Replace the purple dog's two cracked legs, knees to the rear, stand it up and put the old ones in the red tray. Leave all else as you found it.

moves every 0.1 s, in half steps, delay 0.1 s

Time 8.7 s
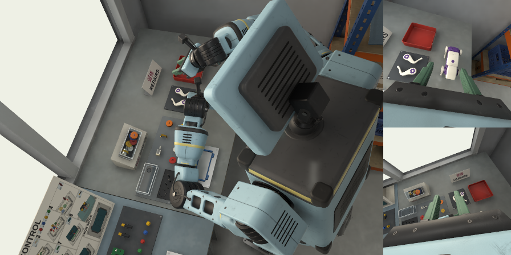C563 R461763442437573528539499592034e551749474 L487813445519570569596500474064e467796333

L508506504494500502500
L518510509489500502500
L528518520483500504500
L532530526482500505500
L529540531485500503500
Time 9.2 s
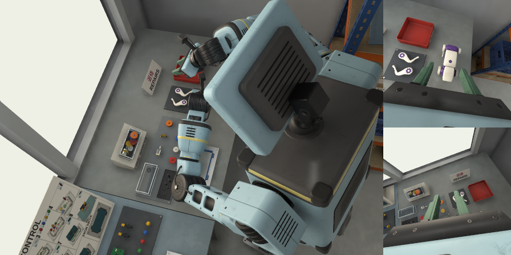C563 R461763442437573528539499592034e551749474 L492817449517577561596500473064e470794341

L522544533489500502500
L515546533
L511546534
L509546530
L506538527
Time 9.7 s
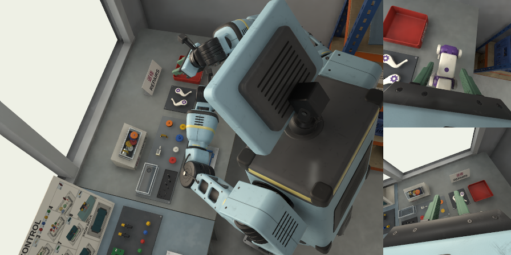C563 R461763442437573528539499592034e551749474 L496829458516580558596500473064e478793349

L505528521
L505518514
hold
L500502500
hold
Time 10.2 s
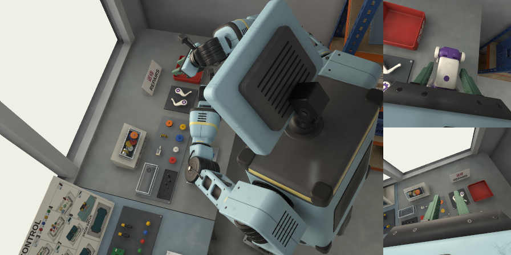C563 R461763442437573528539499592034e551749474 L497834461516580558596500473064e481793352

hold
L501500502500498500460
L501500502500498500460
L500500500501500502460
L499500498501502502460
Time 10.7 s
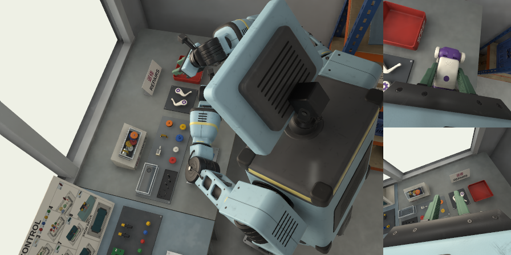C563 R461763442437573528539499592034e551749474 L497834461516580558597500474042e481793352

L500500500500500500490
L498500501500500500490
L500500500500500500490
L500496500
R500500500502496499500 L500490500
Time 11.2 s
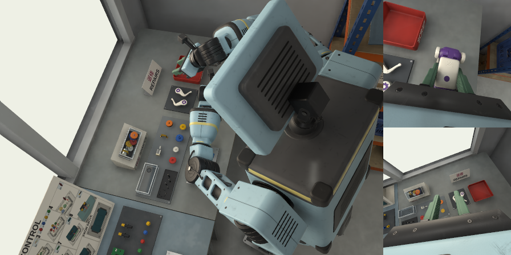C563 R461763442437573528539499592034e551749474 L497834461516580558597500474041e481793352

R499500498504490499500 L497478499501494494500
R499502496507484500500 L494468494502486484500
R500504493511476498500 L489460488501474470500
R500506493513468498500 L484454484501462456500
R499508491514464500500 L479454480497452439500
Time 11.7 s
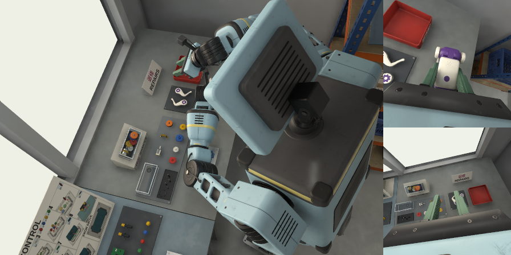C563 R460763441434572522522491597034e554749476 L495825459521576562598480492041e479795348

R501510487516462499500 L476458475495444428500
R502512484516460499500 L474464472491442422500
R500514483516460499500 L473472470488444419500
R503516483514462500500 L471478469484446416500e525534473
R504516481514462500500 L473480467480448417500
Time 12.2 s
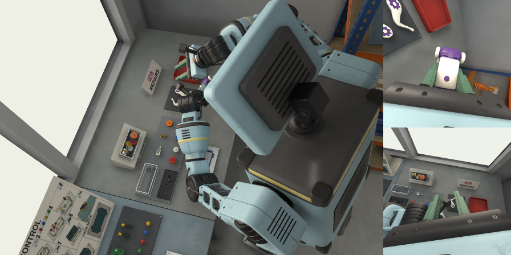C563 R461767436429570508486476596034e559751478 L488816451537562570552424539041e482804339

R504518481514462503500 L475482466476450415500
R504520478514460503500 L475484466473452414500
R505524475514460503500 L474490465471456414500
R505524475514462503500 L474490465469458415500
R506526474515462504500 L474496462464460415500e522516490
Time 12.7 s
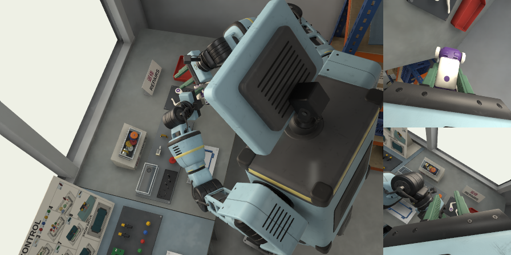C563 R462772431428569493457464583034e562753479 L481812443548548574474427564041e486809335

R507526471513460505500 L476498461463462414500
R509530470512460504500 L475502459461464413500
R509532470511462505500e509506503 L473504460459466414500
R509534467512462507500 L472506459457466415500
R510534464512460507500 L474510457457468415500
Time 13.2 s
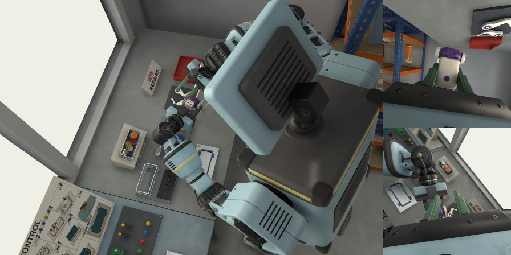C563 R464781422431567474432452555034e565756480 L473813431555534576418507557041e492813331

R510538464512460507500 L475512456457470415500e517510489
R506540467510464508500 L475516456458472420500e518510490
R503544472509468506500 L479516461462476429500
R499544477505474504500 L481514469470482441500
R493536486504482502500 L488510479480488460500
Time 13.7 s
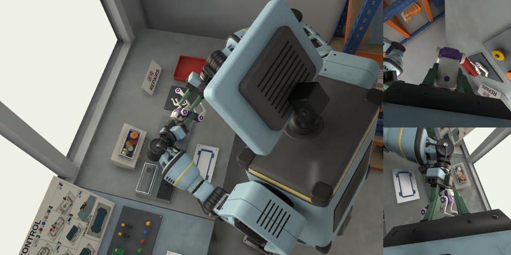C563 R465790415437567460422444529034e565759479 L468816421557525578434571526041e495816329

R491530494502490503500 L494508487487494477500
R494518499501496502500 L497502495493496490500
R497510499
R498502501
hold
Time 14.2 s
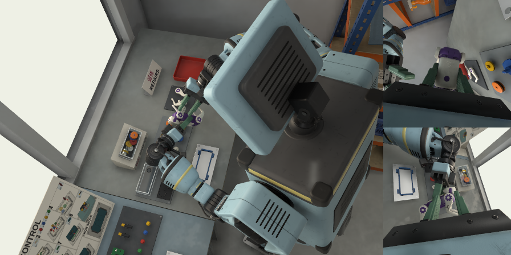C563 R464796414439567457421443523034e563763478 L466817418557523579445582516041e495816327

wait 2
R494508499500498500500
R488516496498496501500
R482526495498496501500
R480530499499496503500
R481528501
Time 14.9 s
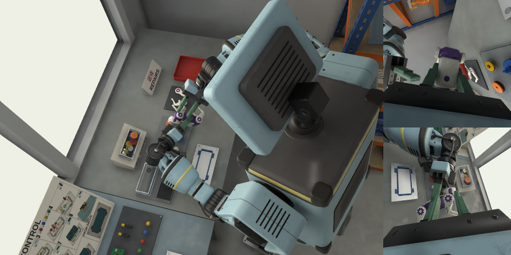C563 R461800413440566455421443521034e561765476 L466817418557523579445582516041e495816327

R485522503
R492510503
R498504501
hold
hold
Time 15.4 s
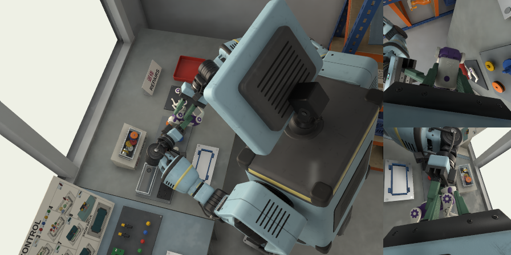C563 R458804414440565454421442521034e560767475 L466817418557523579445582516041e495816327

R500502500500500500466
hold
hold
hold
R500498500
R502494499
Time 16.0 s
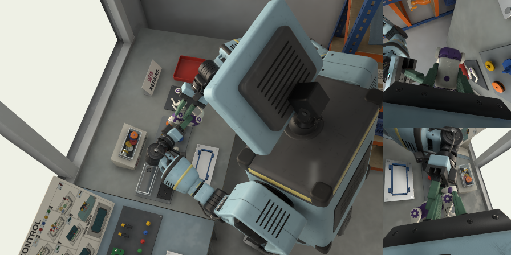C563 R458804414440565454421442521026e560767475 L466817418557523579445582516041e495816327

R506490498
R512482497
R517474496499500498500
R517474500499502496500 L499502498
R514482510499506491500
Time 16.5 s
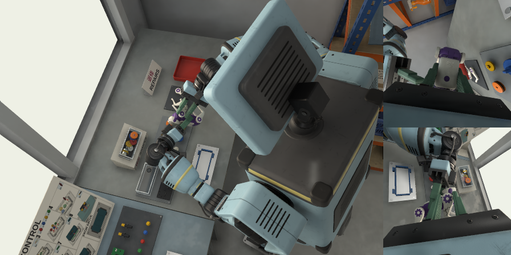C563 R461800413440566455421442521027e561765476 L466817418557523579445582516041e495816327

R508496533494518480500
R499512559489530469500e500478507
R492528588486546458500
R486542608486562454500
R484548619485574460500
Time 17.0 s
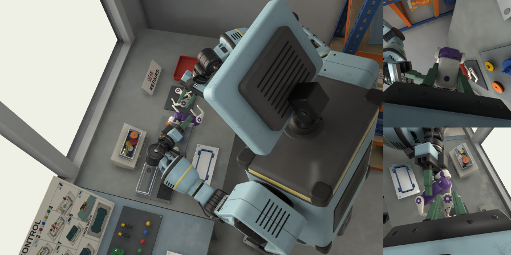C563 R461804431448579467421471554026e562760478 L466817418557523579445582516041e495816327

R486552623485580467500
R488556624486582476500
R488558624486584483500
R486560623487588492500
R488560622490590500500
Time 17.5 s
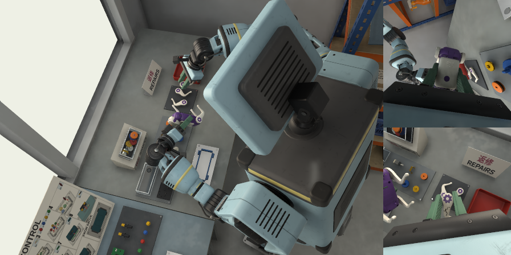C563 R457818464450586493479496598026e561763477 L466817418557523579445582516041e495816327

R491564622494590506500
R494562620498588511500
R496560604502578511500e482528481
R498556583505564511500e477526477
R499552556507544510500
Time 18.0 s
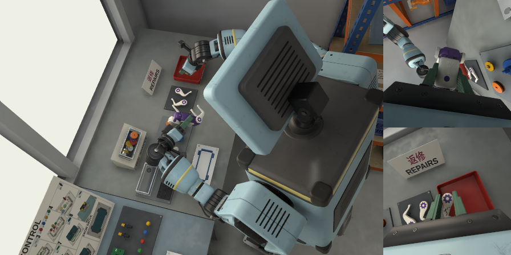C563 R456834493451583528550500586026e558771473 L466817418557523579445582516041e495816327

R501552533506526506500
R500548514504512502500
R501538504
R500524500
R500516500
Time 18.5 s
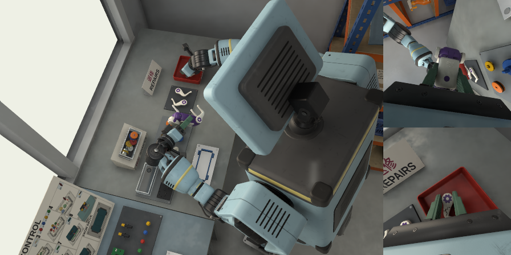C563 R456845498453581536561500579026e555777468 L466817418557523579445582516041e495816327

R499506498
hold
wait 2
R500500500
hold
hold
